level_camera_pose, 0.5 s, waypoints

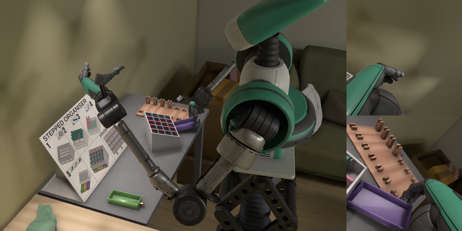R 108 1091 1615, -3 100 -2, -14 1 99, 45, tips 14 15 124, 23 75 126, 6 74 125, -10 43 56, -22 42 51. L -211 587 1158, 26 -17 95, 95 -13 -28, 96, tips 15 12 123, 21 -106 124, 4 -106 125, -13 -107 122, -28 -104 102. Base. Camera 1920, 1 55 84, 100 -1 0
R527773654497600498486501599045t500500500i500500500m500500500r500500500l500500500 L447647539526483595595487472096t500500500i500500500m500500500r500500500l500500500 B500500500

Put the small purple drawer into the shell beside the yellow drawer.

R526774653490599497485502599030t502524495i500487497m500487496r500499500l501500500
